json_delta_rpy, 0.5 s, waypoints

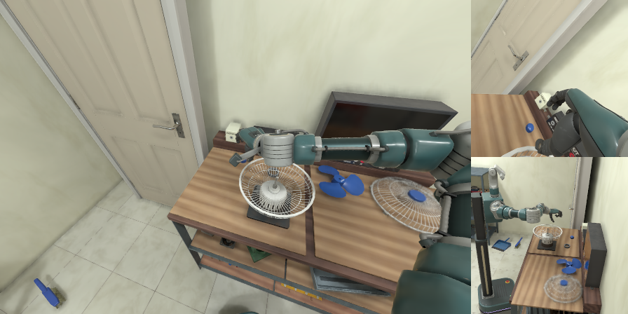R 577 -112 224, 42 2 -91, 88 25 42, 68, tips 15 7 124, 24 89 125, 6 90 125, -10 40 66, -21 39 60. Base. Camera 136 -16 593, 74 -10 -67, -14 -99 0

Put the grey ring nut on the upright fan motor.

{"arm": {"position": {"x": 42.6, "y": -136.0, "z": -23.5}, "rotation": {"roll": -0.9, "pitch": 12.1, "yaw": 17.8}, "grip": 0.68, "index": {"index_x": -0.3, "index_y": -2.0, "index_z": 0.0}, "middle": {"middle_x": 0.0, "middle_y": -2.3, "middle_z": 0.0}, "ring": {"ring_x": -1.0, "ring_y": 0.0, "ring_z": 0.0}, "little": {"little_x": -0.1, "little_y": 0.0, "little_z": -0.2}}, "base": {"forward": -0.2, "left": 0.0, "turn_left": 0.0}}
